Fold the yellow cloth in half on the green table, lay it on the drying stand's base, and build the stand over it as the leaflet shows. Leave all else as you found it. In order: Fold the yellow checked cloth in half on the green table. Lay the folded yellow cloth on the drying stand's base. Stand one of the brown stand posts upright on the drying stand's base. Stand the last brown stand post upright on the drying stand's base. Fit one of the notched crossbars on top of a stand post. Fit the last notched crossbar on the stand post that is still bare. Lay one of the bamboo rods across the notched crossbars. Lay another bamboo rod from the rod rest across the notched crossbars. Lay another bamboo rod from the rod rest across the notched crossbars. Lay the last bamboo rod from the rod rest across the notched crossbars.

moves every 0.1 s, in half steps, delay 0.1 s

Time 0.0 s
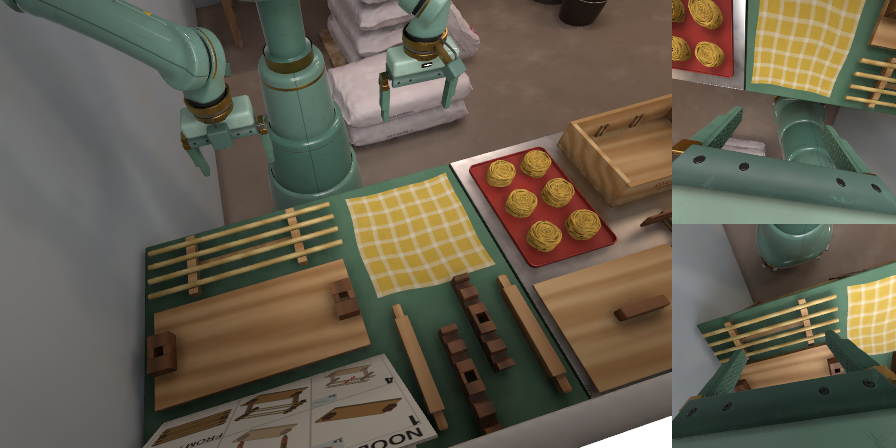C558 R443627365500600500598500521110e386533382 L528626393500600500402500480110e514574463

hold
R501486484 L520518508
R505466458 L551550518
R508452441 L573570525
R510448437 L580576528
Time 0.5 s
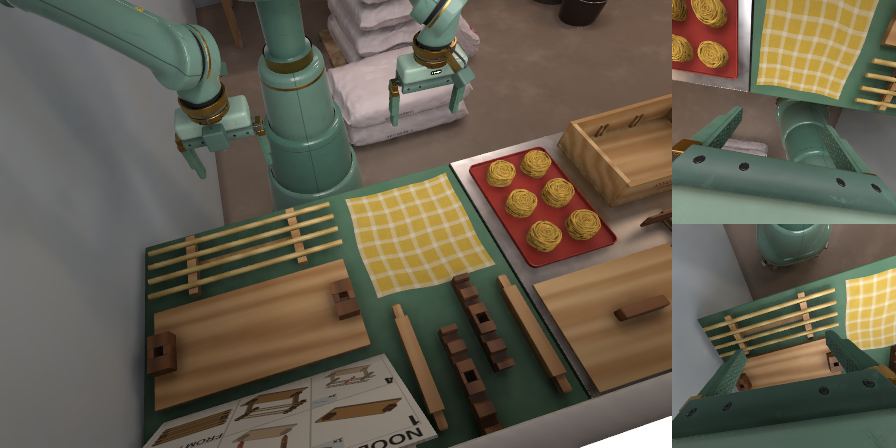C558 R444621358500600500598500521110e387530380 L537635396500600500402500480110e522574466

R509448436 L578574529
R507448437 L578574529
R503462454 L578572529
R501482480 L578572529
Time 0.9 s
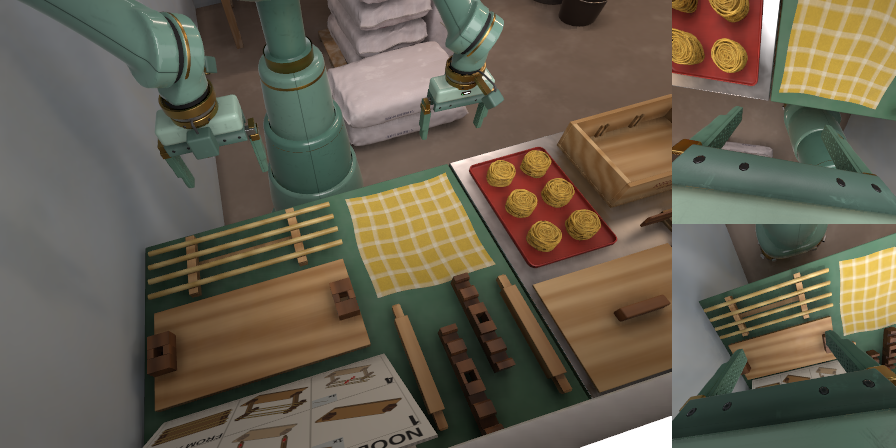C558 R446611345500600500598500521110e391523377 L554651402500600501402500480110e534573467

L558552521
L524522510
L504502502
hold
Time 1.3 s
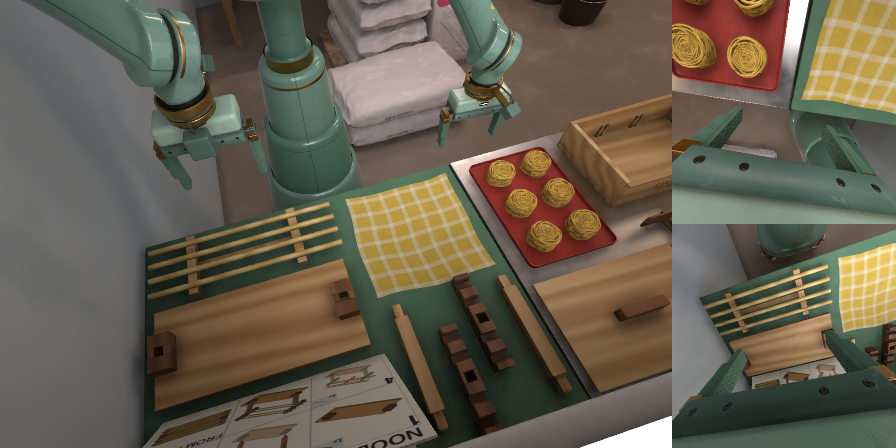C558 R446611345500600500598500521110e391523377 L561658405500600500402500480110e539571466

hold
B502499506
B508496520
B514492538
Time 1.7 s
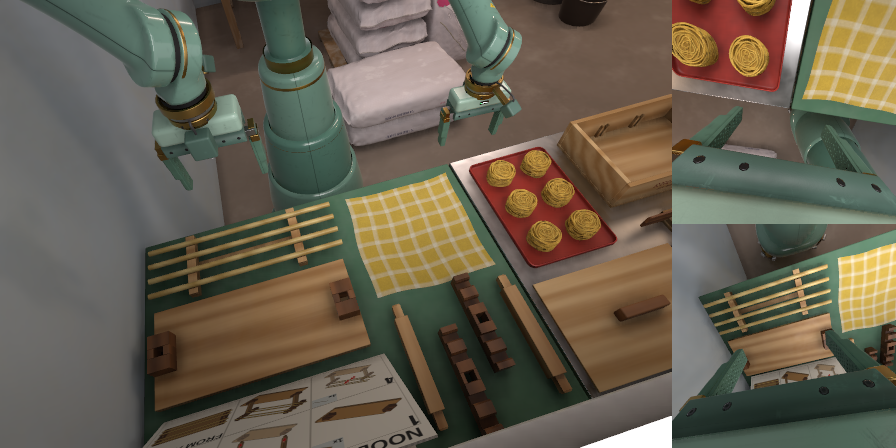C558 R449610343500600500597500524110e393523373 L562658407500600500403500477110e538571466

B519489551
R499502496 B522488556
B520489553
B516491543
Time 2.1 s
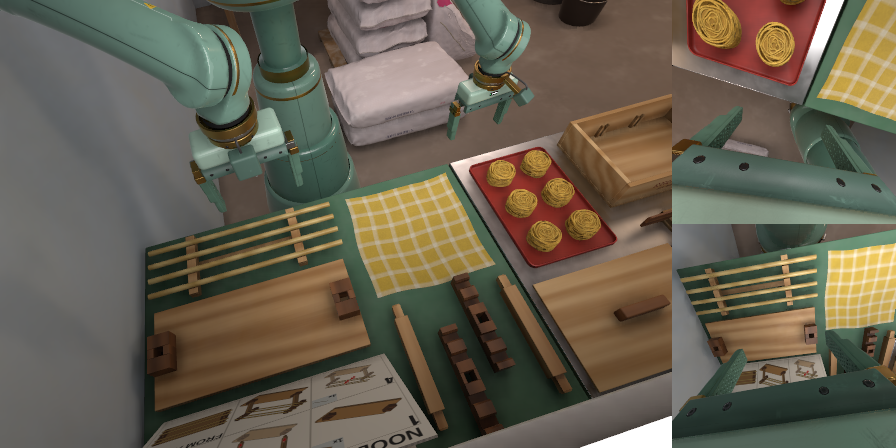C558 R466611333500600500592500539110e406523355 L568658413500600500407500462110e535571469

B509494525
hold
hold
hold
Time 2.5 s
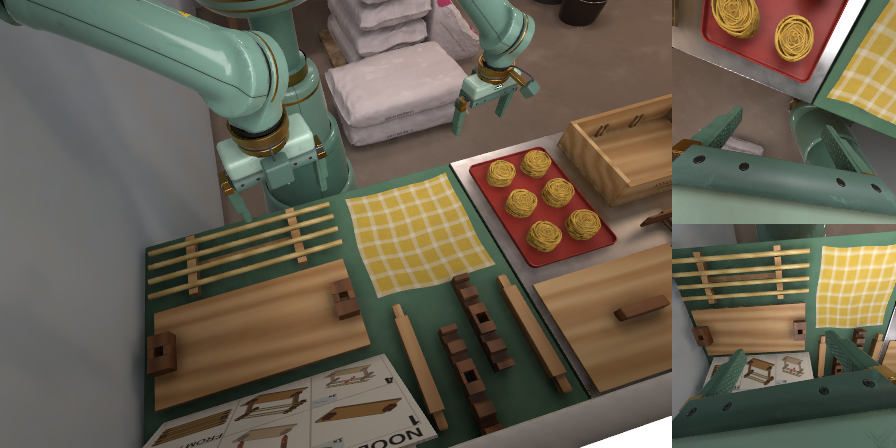C558 R471611331500600500590500543110e410523350 L569658416500600500409500458110e534571470

hold
hold
hold
hold
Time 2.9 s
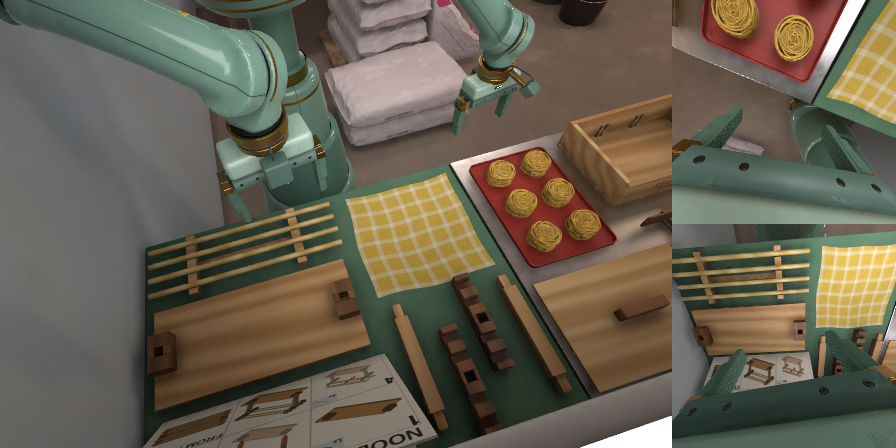C558 R471611331500600500590500543110e410523350 L569658416500600500409500458110e534571470

Re498502497 Le499510506
R500498500e495506496 L500498500e497518509
Re494508495 Le495522511
Re494506495 Le497524509
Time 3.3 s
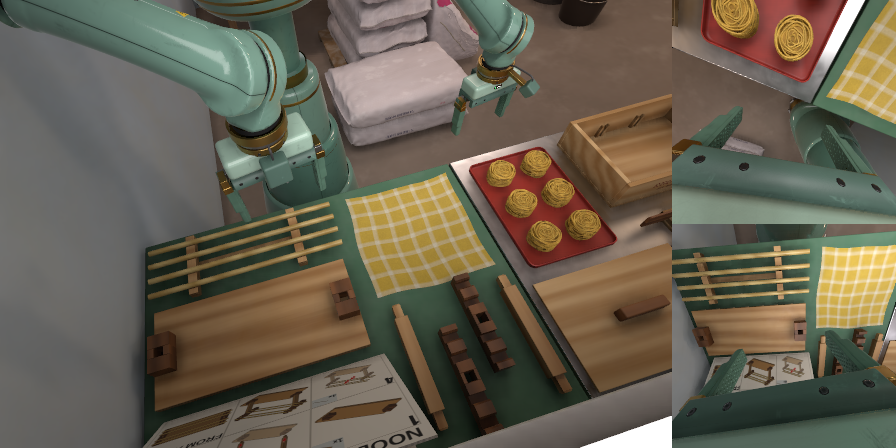C558 R471611331500600500590500543110e409524349 L569658416500600500409500458110e533575472

R498498501e493510493 Le495528511
Re493512493 L501498502e495532511
R500496500e493512493 Le494534509
R500498500e492514491 Le494538509
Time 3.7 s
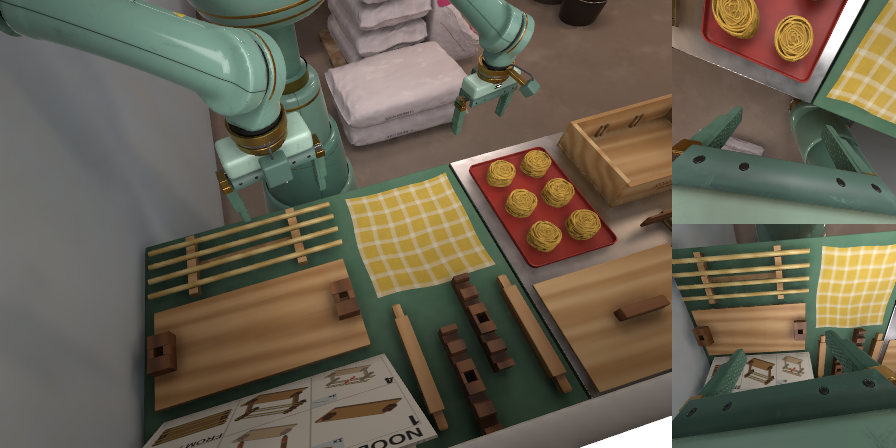C558 R471611331500600500590500543110e407527348 L569658416500600500409500458110e532581474

Re492516491 Le494540509
Re492516491 Le495542506
Re492516491 Le493542505
Re493516493 Le493542505
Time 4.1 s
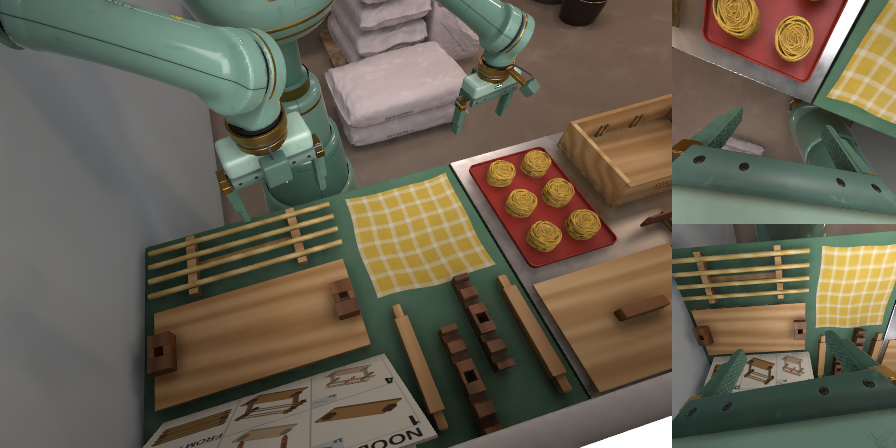C558 R471611331500600500590500543110e405530346 L569658416500600500409500458110e531590476

Re493516493 Le494542502
R500498500e493518493 Le496542501
Re493518493 Le494542499
Re494516492 Le495542496
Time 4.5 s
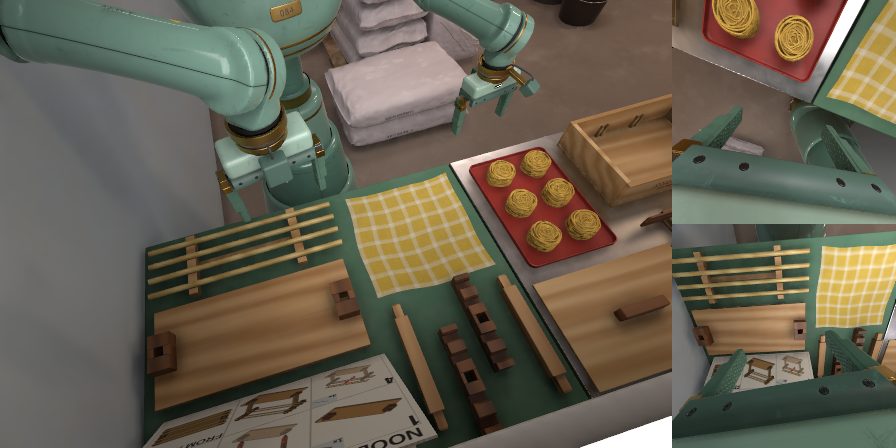C558 R471610331500600500590500543110e404534344 L569658416500600500409500458110e530599476

Re495516493 Le494542495
Re495518493 Le493542493
R500500500e495518493 Le493542490
Re495518493 Le492542488
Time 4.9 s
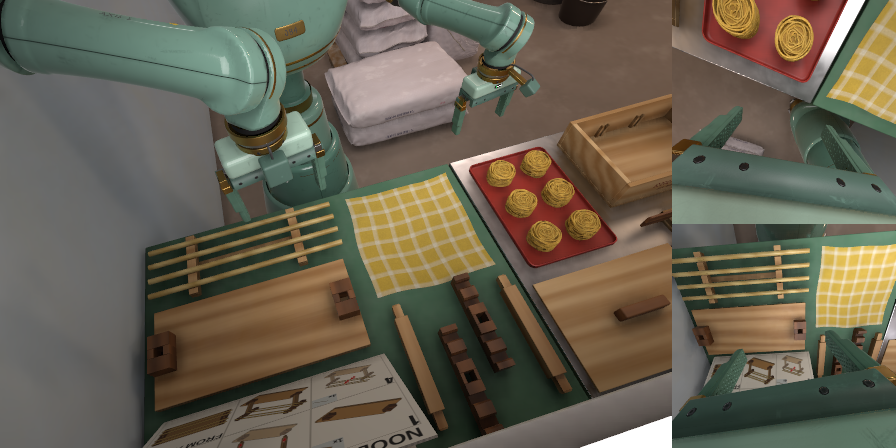C558 R471611331500600500590500543110e402538343 L569658416500600500409500458110e528609475

Re495518493 L501502502e491542487
Re495518493 Le491542484
R498500501e495518493 Le490540482
Re497514495 L498500501e491532484
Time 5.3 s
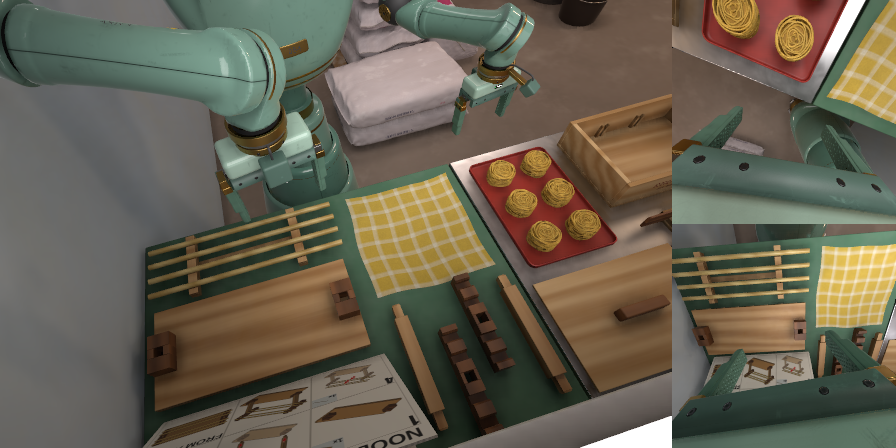C558 R471611331500600500590500543110e401542341 L570658416500600500409500459110e526618472

R500502500e499510496 Le493524486
Re501508497 Le497518488
L500502500
hold
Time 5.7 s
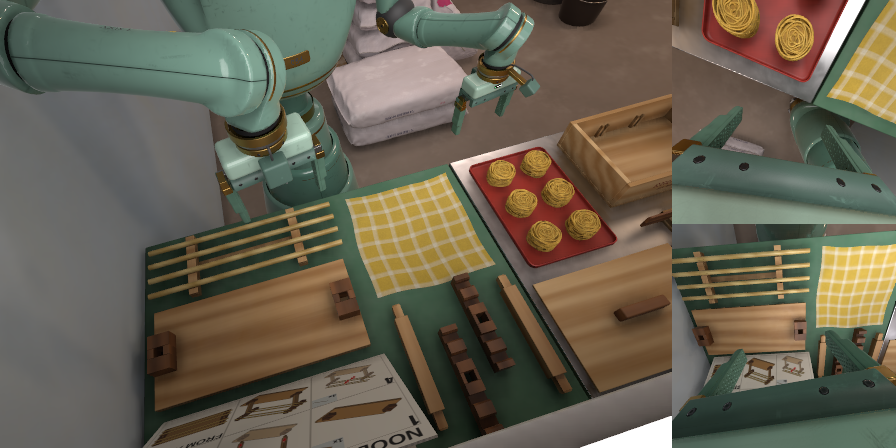C558 R471611331500600500590500543110e401543341 L569658416500600500409500458110e525622470

Le497504495
hold
hold
hold
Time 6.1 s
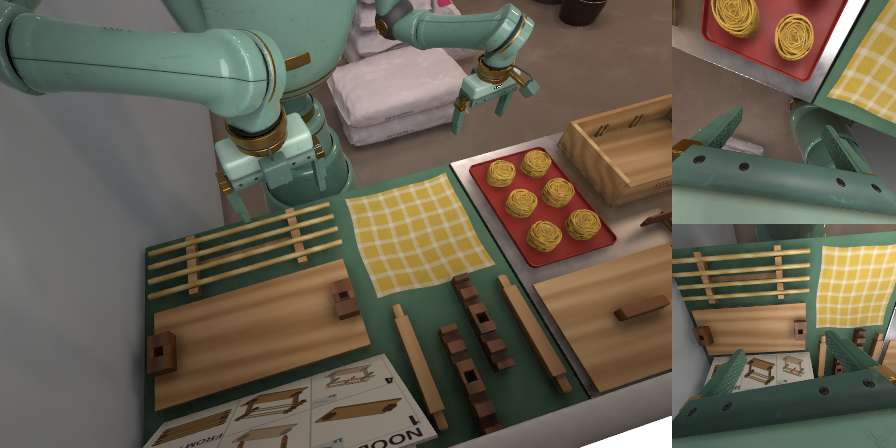C558 R471611331500600500590500543110e401543341 L569658416500600500409500459110e524622469

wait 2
Re507478500
Re511448502
Re518434505
Re521436510
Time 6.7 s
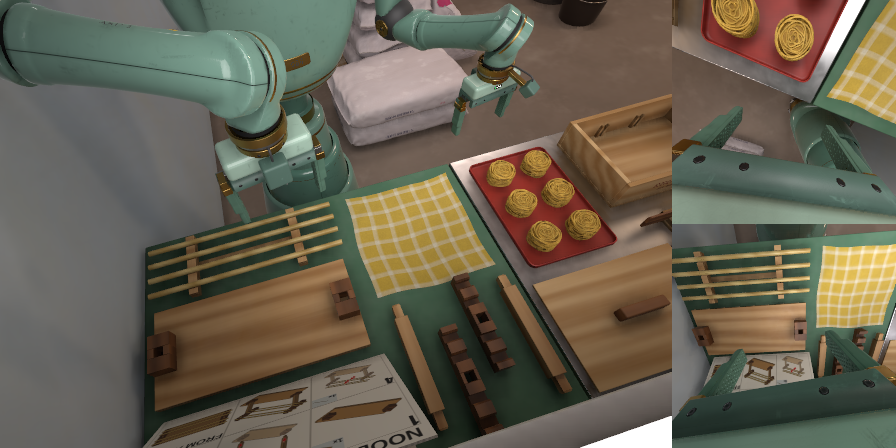C558 R471611331500600500590500543110e403535341 L569658416500600500409501458110e524623469

Re527438511
R498500501e529440514
R498500501500498500500e536442517
Re538444520
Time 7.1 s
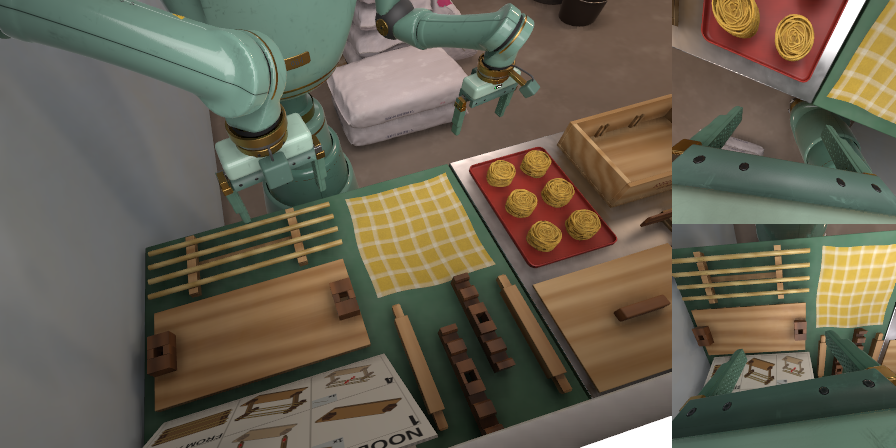C558 R471611331500600500591500542110e409522344 L569658416500600500409501459110e524623469

Re529458517
hold
hold
hold
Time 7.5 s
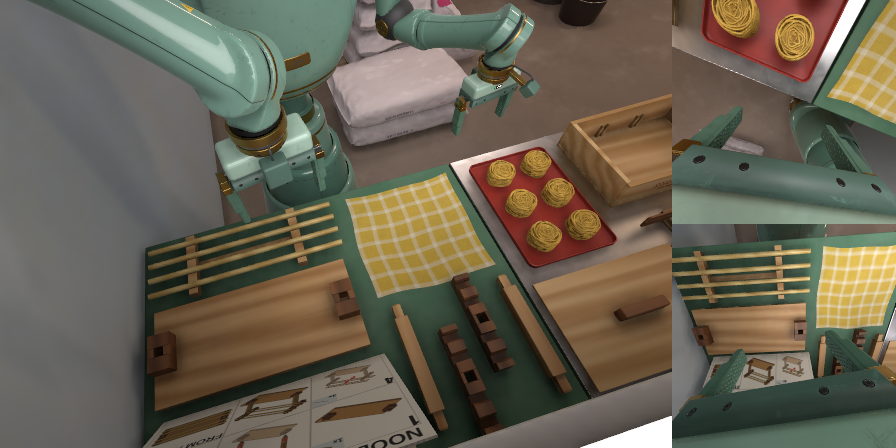C558 R471611331500600500590499543110e413516347 L569658416500600500409501458110e524622469

hold
hold
R500498500 L499496491498504501500
L497490471494512499500
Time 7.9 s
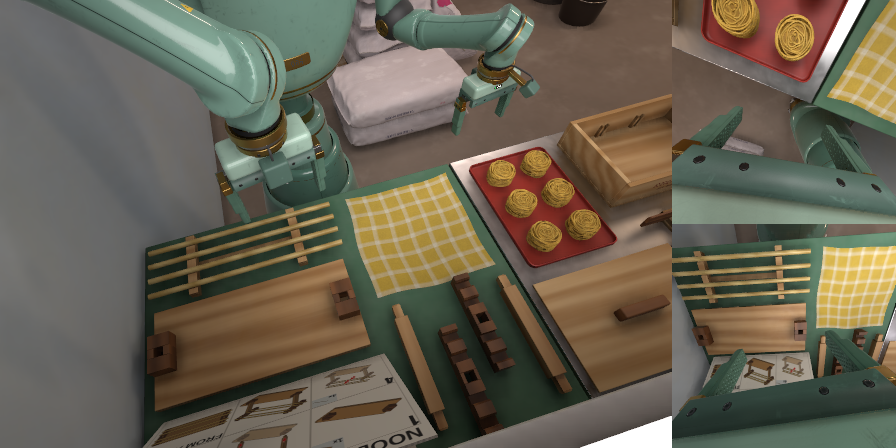C558 R471611331500600500590499543110e413516347 L569658416500600500409500459110e525622469

L493480447489526495500e528494491
L487470424485540493500e544492489
L479462410483550492500e552488481
L468458401483560492500e559482476
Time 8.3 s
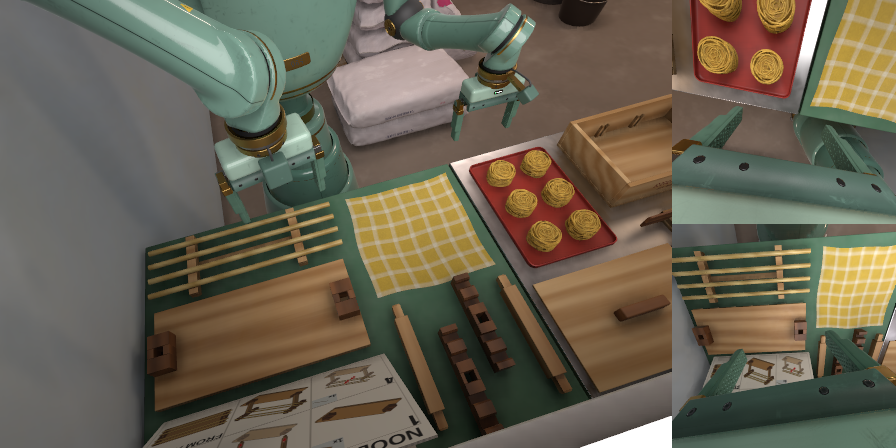C558 R471611331500600500590499543110e413516347 L567652400503599490401502486110e533621466

L455460402484570491500e568476475
L446464414487576487500e573470476
L440474430491578487500e576466480
L440488451495580489500e577458481
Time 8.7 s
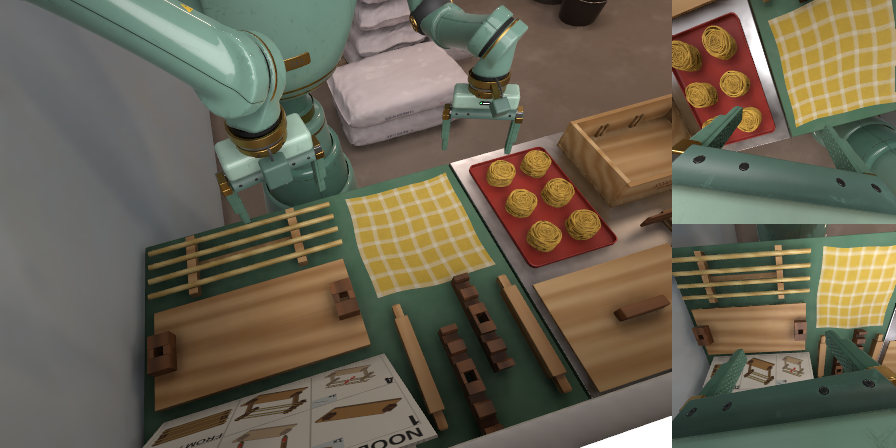C558 R471611331500600500590499543110e413516347 L556646382503598480409511539110e548615460

L445504477502576492500e576454487
L456516499506572491500e571450490
L469528519512564492500e567450495
L482534534514556493500e560450500
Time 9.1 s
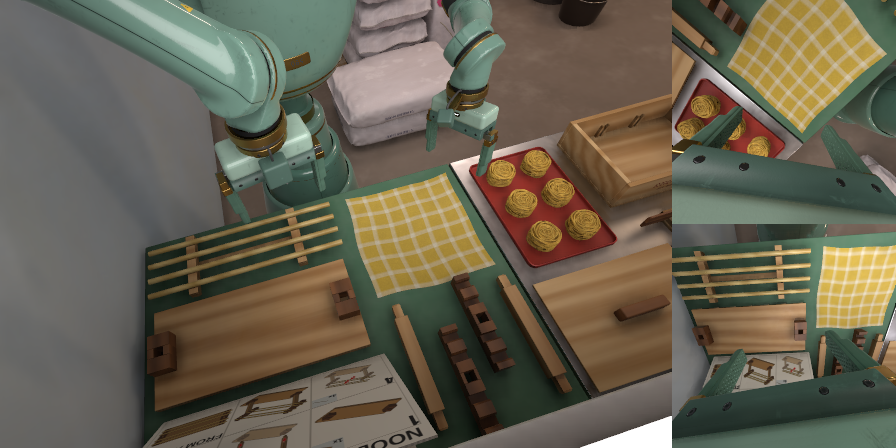C558 R471611331500600500590499543110e413516347 L546649381501599485442513581110e563604458

L495536545517548496500e553454503
L506532547516538499500e543458507
L509528545513528498500e535464508
L509522538512520499500e526472506
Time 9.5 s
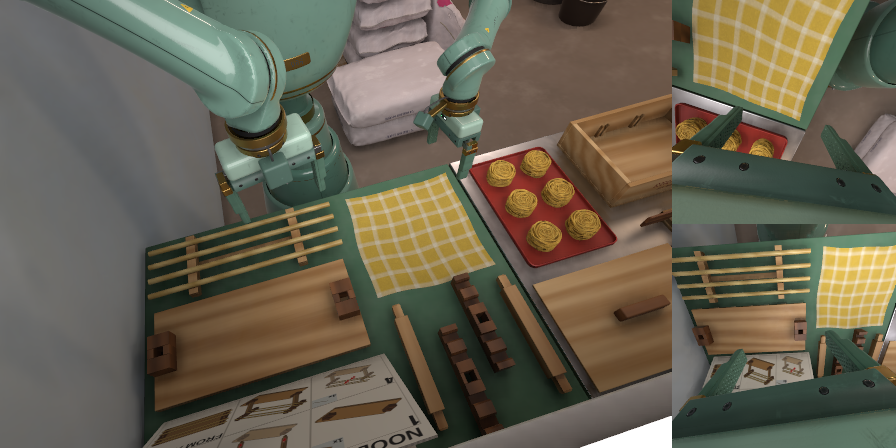C558 R471611331500600500590499543110e413516347 L546657390500600496468504595110e572596459

L508514526507514500500e517482503
L505506514e508490502
hold
hold
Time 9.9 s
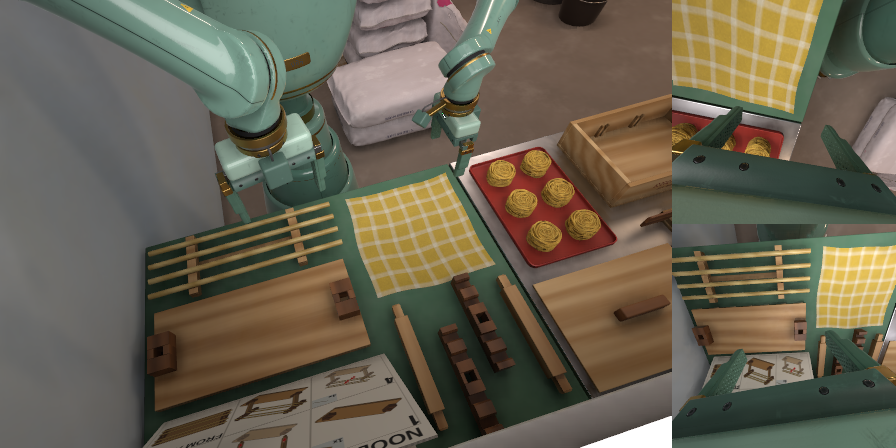C558 R471611331500600500590499543110e413516347 L547658394500600500474501597110e575593460

hold
L500466500501500502500
L500432500
L499418498
L499424498
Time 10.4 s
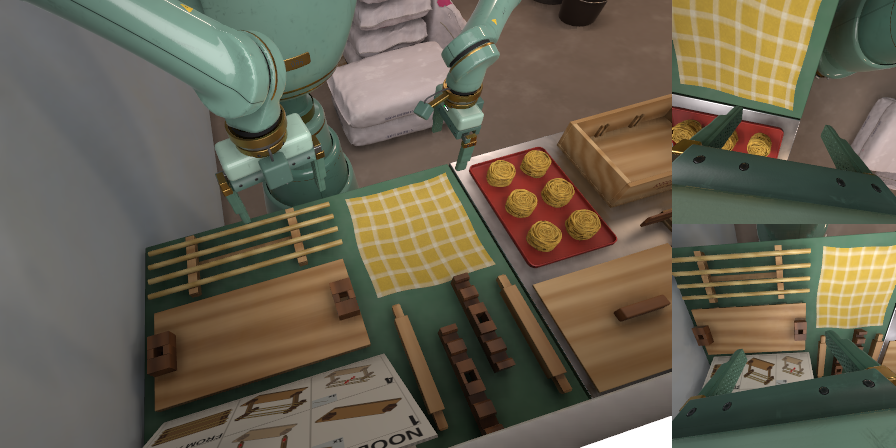C558 R471611331500600500590499543110e413516347 L547649394500600500474500597110e578588459

L500454500
L500484500
hold
L500498500
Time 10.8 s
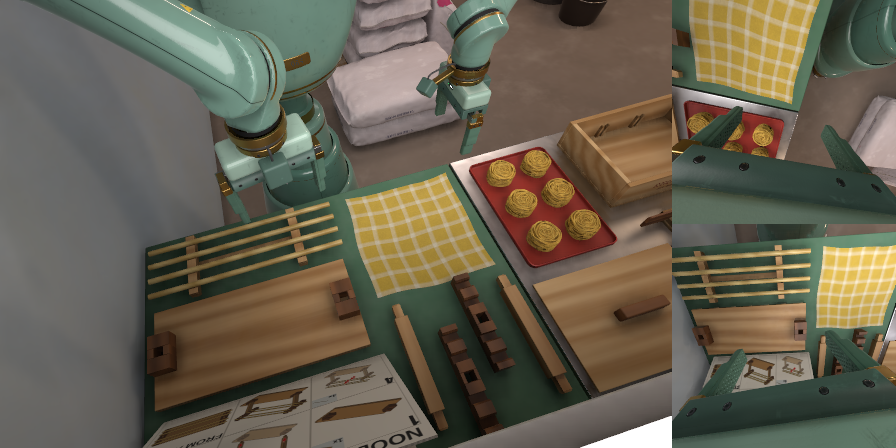C558 R471611331500600500590499543110e413516347 L547641394500600500474500597110e580585458

hold
B499503499
B497509496
B495515491
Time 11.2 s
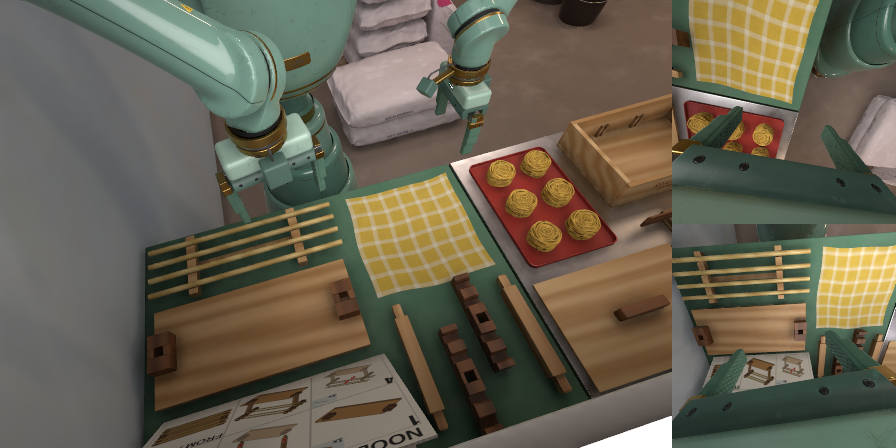C558 R471611332501600501591499542110e414516348 L548641394500600500475500597110e581585458

B494520488
B492526485
B490531482
B489536479
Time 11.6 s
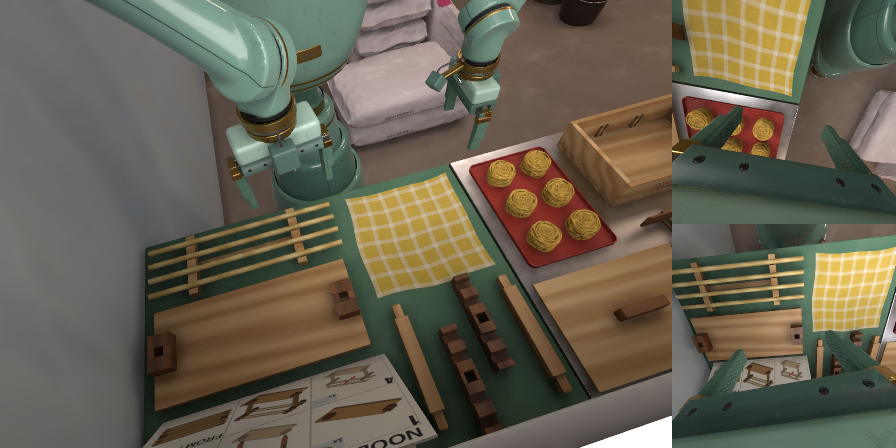C558 R474611339501600501592499538110e417516358 L554641398500600500479500598110e590585460

B488540477
B487543476
B486545474
B486547473
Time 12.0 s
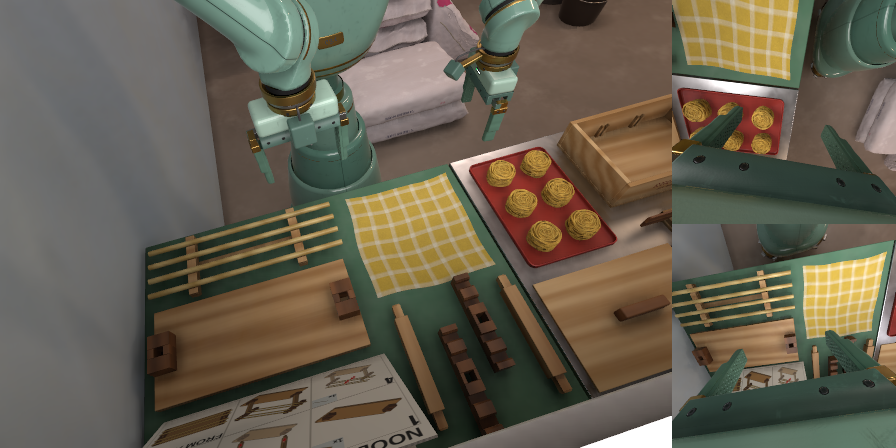C558 R481611351501600500595499532110e425516373 L564641403500600500487500599110e604585463

B486547473
B486547473
B486546474
B487544475
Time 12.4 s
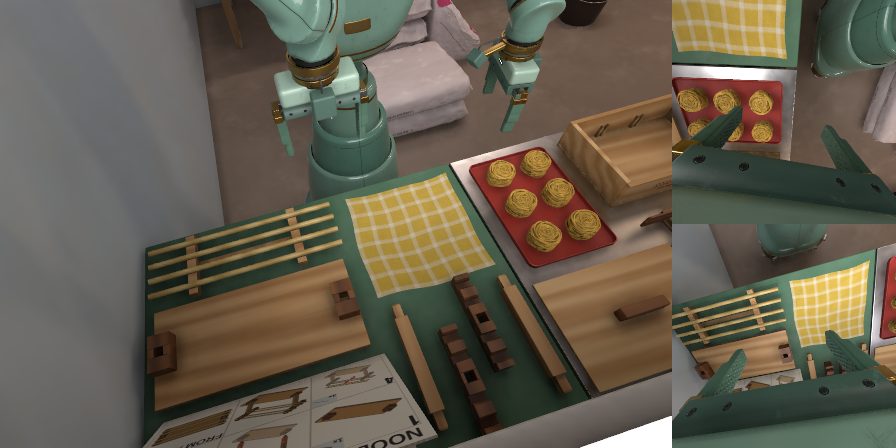C558 R488611363500600500597499524110e435516390 L576641409500600500495500600110e620585465

B488541477
B488538479
B489534480
B491528483
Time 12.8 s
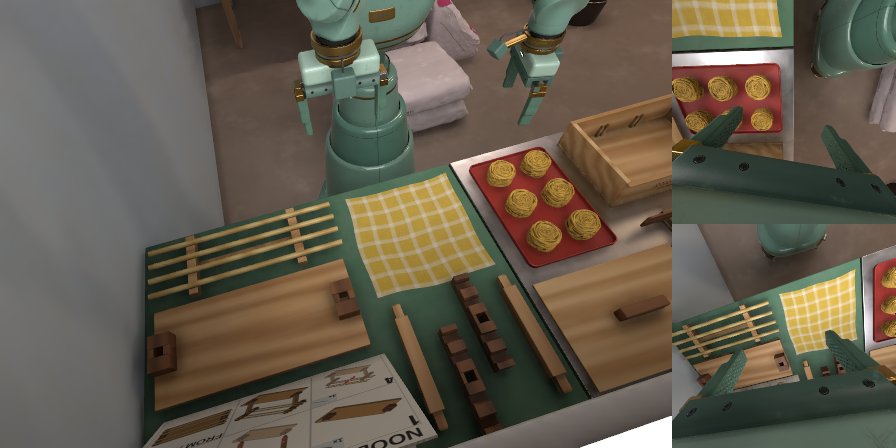C558 R495611373500600500598500517110e443516403 L586641412500600500501500600110e634585466

B493523487
B495518490
B496512493
hold
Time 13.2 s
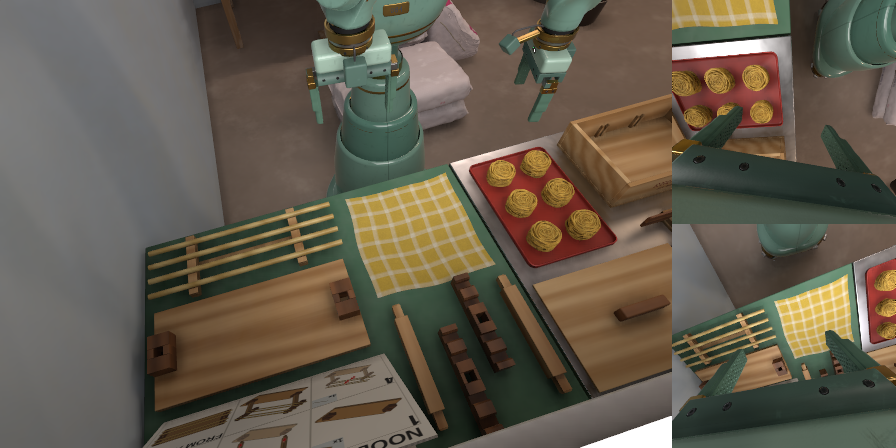C558 R499611377500600500599500514110e448516409 L590641414500600500504500600110e640585465

hold
hold
hold
L501500502
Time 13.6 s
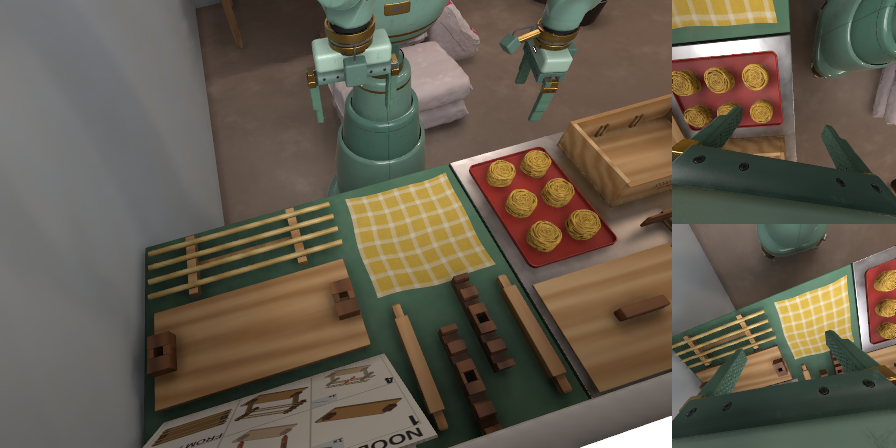C558 R499611377501600500599499514110e448516409 L590641414500600500505500600110e640585465

hold
hold
R498500501
hold
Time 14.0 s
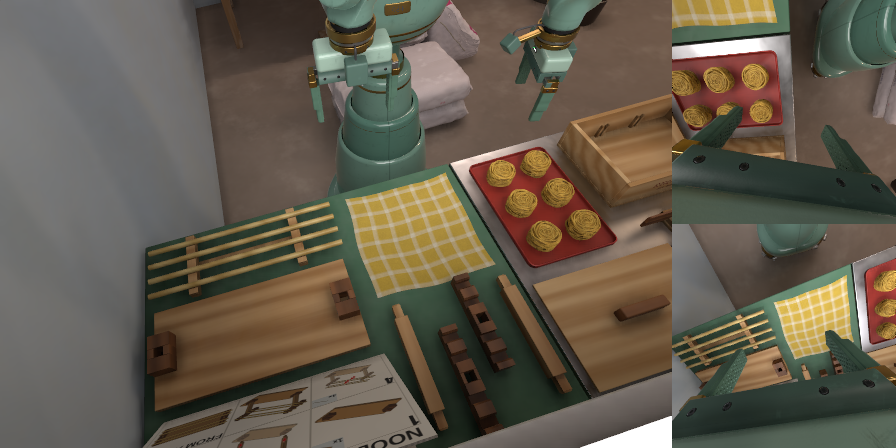C558 R499611377501600500599499514110e448516409 L590641414500600500505500600110e640585466

hold
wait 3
Re498502501 L500498500e503504498
Le505506497
R500498500
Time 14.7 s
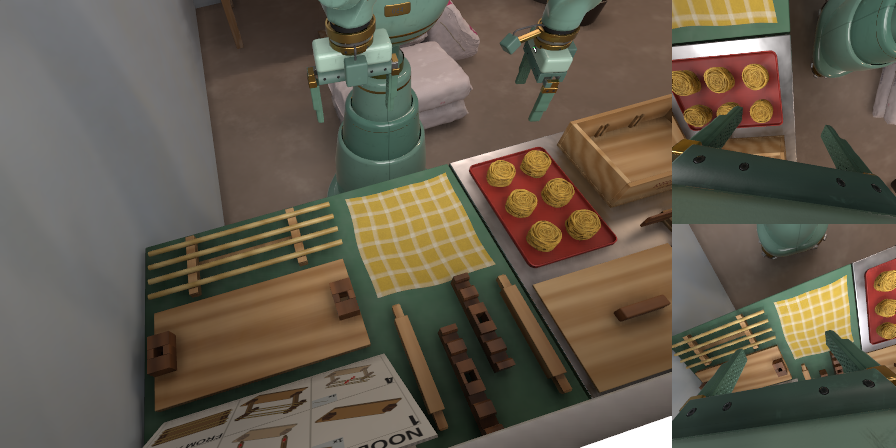C558 R499611377500600500599499514110e448517409 L590641414500600500505500600110e641586465

R500496500e497504502 Le504506495
Re495508503 L499498503e505510494
Re495510503 Le507512493
Re495508503 Le507512493
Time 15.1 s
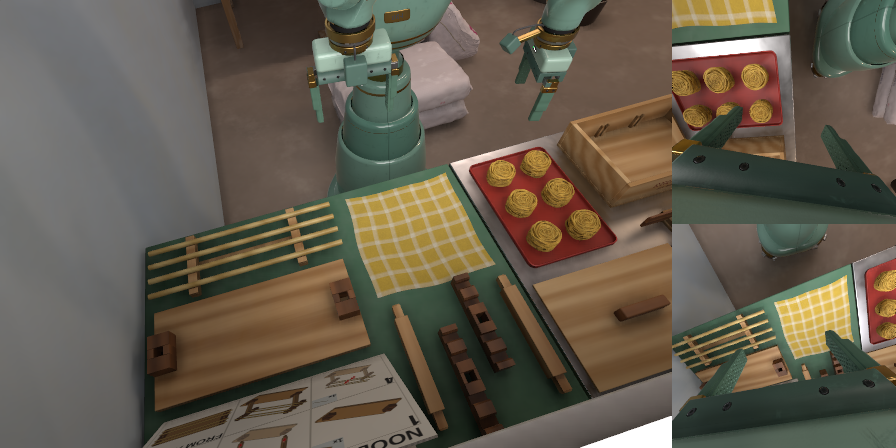C558 R499611377501600500599499514110e447518410 L590641414500600500505500600110e642588464

Re493510505 L500498500e508514490
Re493512505 Le509514489
R498498501e493514505 Le509514489
Re493514505 Le508514487
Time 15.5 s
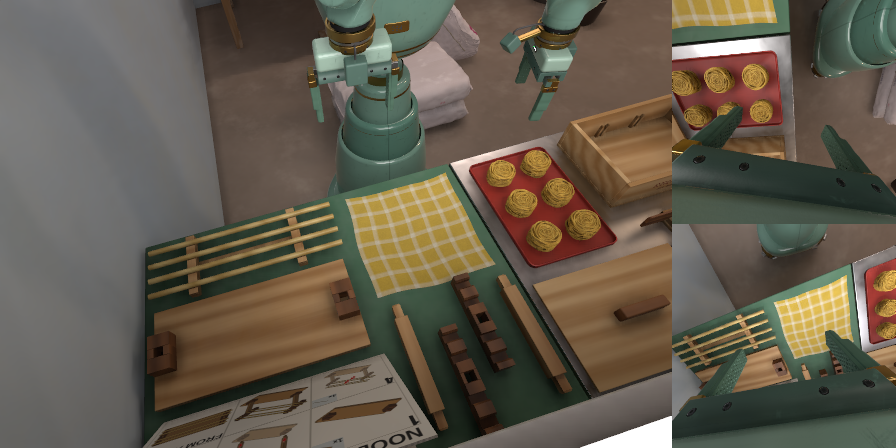C558 R499611377501600500599499514110e445521411 L590641414500600500505500600110e644591462

Re493516505 L498498501e508516487
Re493518505 Le510516486
Re493518505 Le510516486
Re493518505 Le510516486
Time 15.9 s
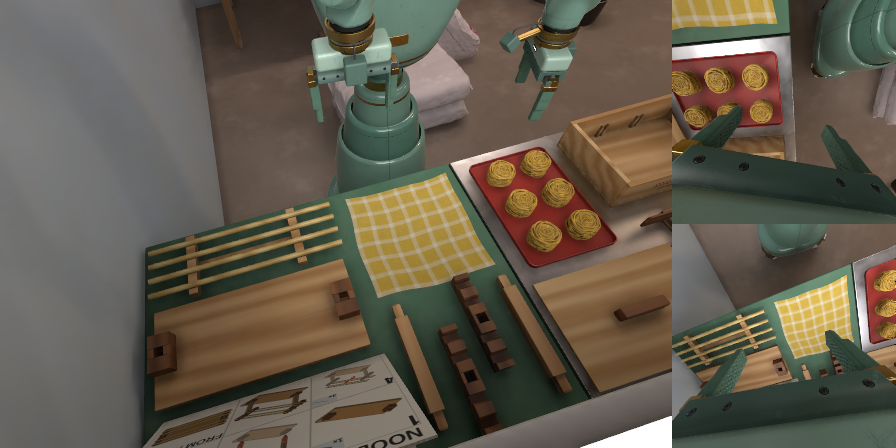C558 R499611377501600500599499514110e444524412 L590641414500600500504500600110e646594459

Re493518505 Le510514486
Re493518505 L499498503500500500500e510514486
R498498501e495520506 Le509514484
Re495522506 Le509516482
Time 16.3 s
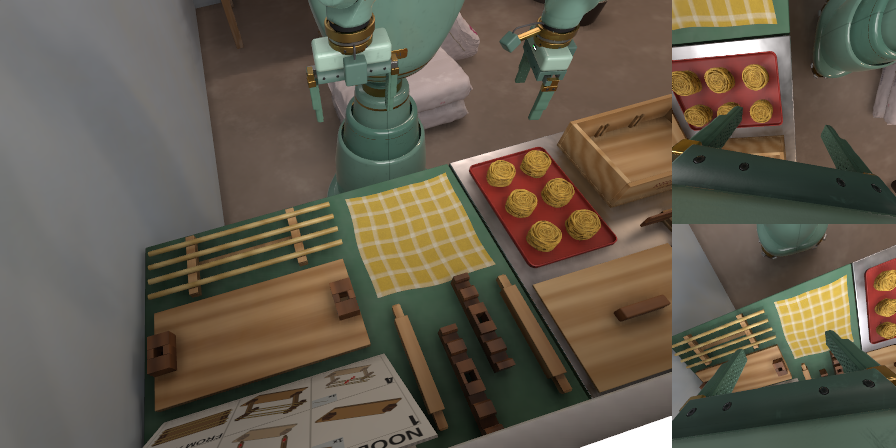C558 R499610377501600500599499514110e442528413 L590641414500600500504500600110e648597456

Re493524505 Le509516482
Re495524503 Le508514483
Re496522505 Le508512483
Re496524505 Le508514483
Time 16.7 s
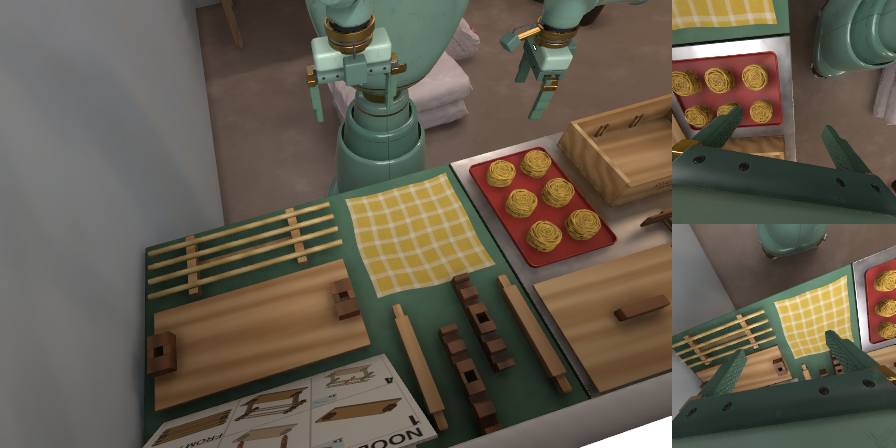C558 R499610377501600500599499514110e441533414 L590641414500600500504500600110e650601452

Re495524503 Le508514483
Re497524502 Le508512483
Re498524504 L498498501e508512483
Re498526504 Le505512482
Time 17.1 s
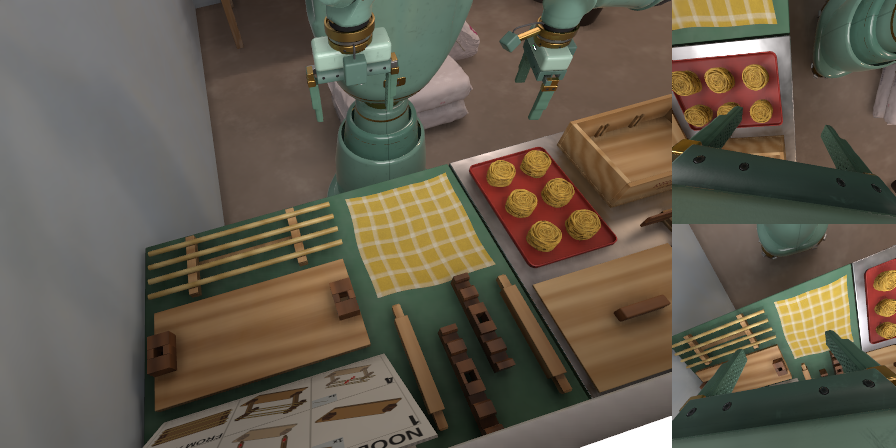C558 R499610377501600500599499514110e439539415 L590641414500600500504500600110e651603448

Re497526502 L498500501e506512484
Re498526501 Le506512484
Re499526503 Le506510484
Re499528503 L499500503e506512484
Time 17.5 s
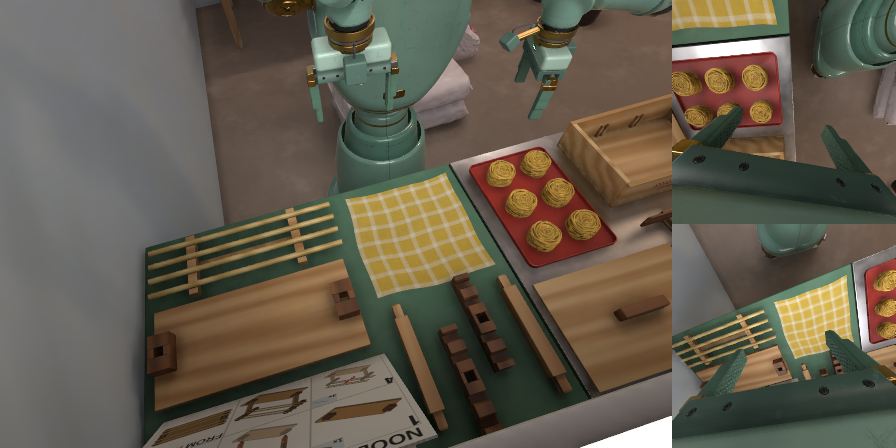C558 R499610377501600500599499515110e439544416 L590641414500600500504500600110e652606444

R500500500498502501500e498528501 Le506512484
R500500500e500528500 Le504512485
Re501526502 Le504510485
Re501528502 Le504510485
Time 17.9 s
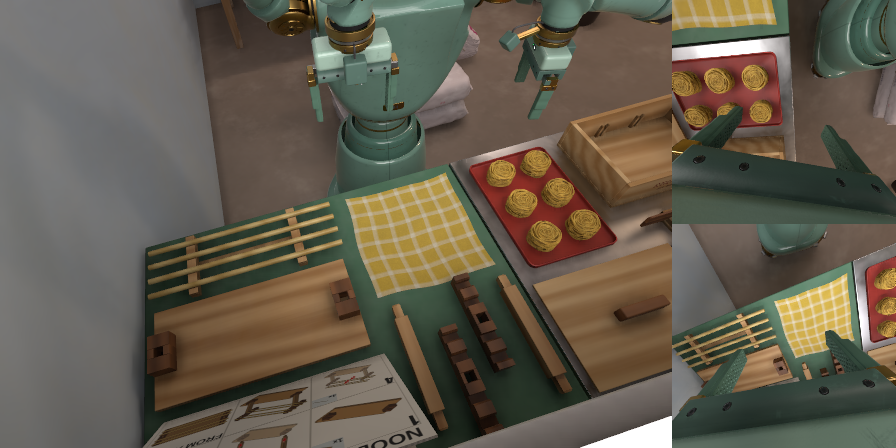C558 R499610377501600499599499514110e438550416 L590641414500600500504500600110e653608441

Re502530499 L498500501501502502500e503508486
Re498534494 Le504500492
Re497536488 L499500503500500500500e506486501
R498500501e494534485 Le506476508
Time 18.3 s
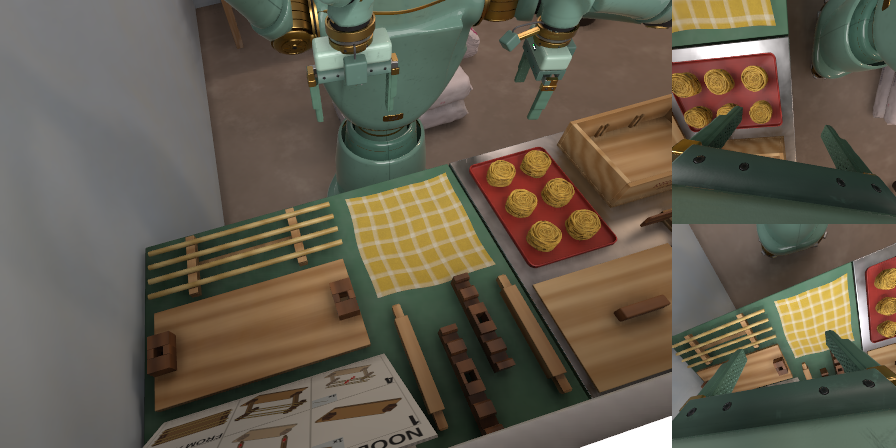C558 R499610377501600499599499514110e437557415 L590641414500600500505500600110e654608440

Re494532485 Le503472512
R500502500e497528485 Le501472516
Re498526487 L500500500e500474517
Re499522488 Le500476514
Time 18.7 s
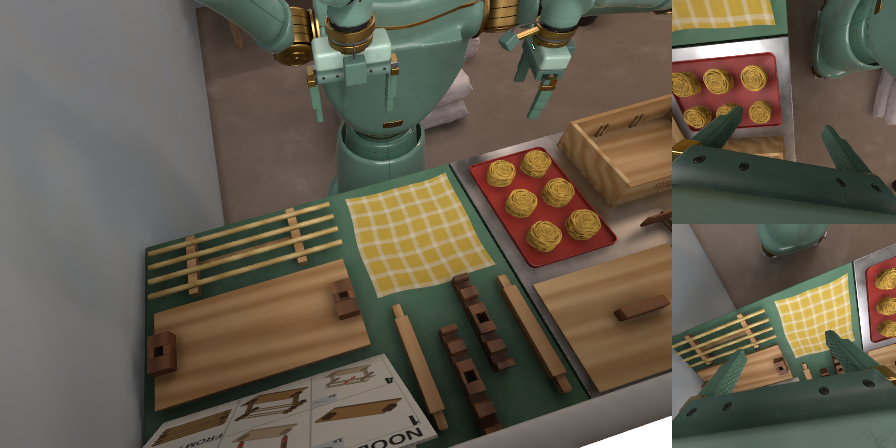C558 R499611377501600500599499514110e436563412 L590641414500600500504500600110e654602443

Le497480514
Re499512491 Le497482514
hold
hold
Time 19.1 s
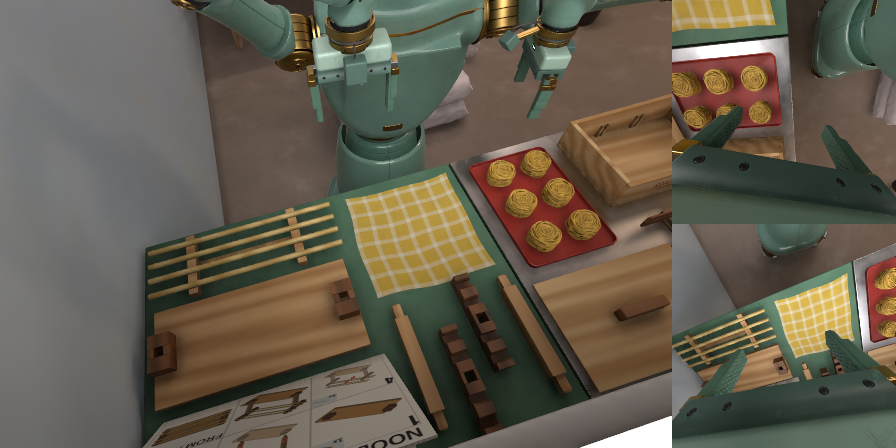C558 R499611377501600500599499514110e436566411 L590641414499600500504500600110e654598445

hold
hold
R499524503502516499491e489524481 L483512492500498500491e490490485
R498546504502532499487e480544463 L465522485500494500487
R494556502500538500500e477550460 L458526481500492500500
